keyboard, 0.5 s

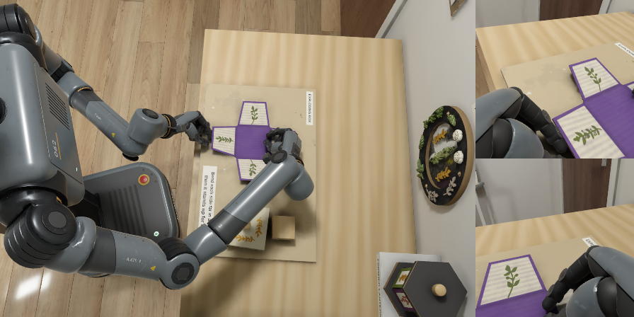R 107 1154 414, -52 77 37, 57 0 82, 0, tips 17 37 123, 24 56 125, 6 44 75, -13 40 67. L -78 1152 415, 53 76 -37, -26 -27 -93, 0, tips 17 -36 123, 24 -56 125, 6 -44 75, -13 -40 66. Base. Camera 1181, 1 96 29, 100 -1 0

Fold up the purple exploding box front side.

R> f1 thumb -1 -1 0 L> d39 r41 s2 i2 l2
